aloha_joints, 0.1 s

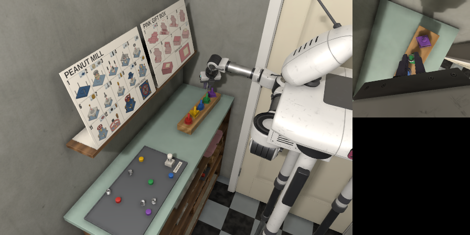R joints 95 98 -87 94 -101 79 -124, 655 -469 147, 23 -33 -91, -82 -57 0, 17. Torso joints 613. Base. Camera 233 817 1015, 34 -69 -64, -90 -44 1
[1.660, 1.719, -1.511, 1.643, -1.760, 1.377, -2.163, 0.15, 0.613, 0.000, 0.000, 0.000]

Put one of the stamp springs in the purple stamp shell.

[1.659, 1.704, -1.530, 1.535, -1.765, 1.352, -2.226, 0.00, 0.613, 0.000, 0.000, 0.000]
